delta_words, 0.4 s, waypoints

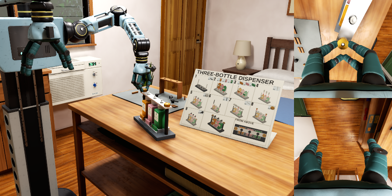R -299 165 806, 0 100 0, 74 0 67, 112, tips 19 -66 131, 19 66 131, -19 66 131, -19 -66 131. L -25 379 1345, 0 100 0, -69 0 -73, 19, tips 18 18 131, 19 -18 131, -19 -5 127, -19 7 127. Base. Camera 548, 0 31 95, 100 -1 0

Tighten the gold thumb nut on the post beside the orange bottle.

R near 1 L right 12 up 1 away 5 cw 40 close 15t500485495i500524490m500511495r500490495 B500500500
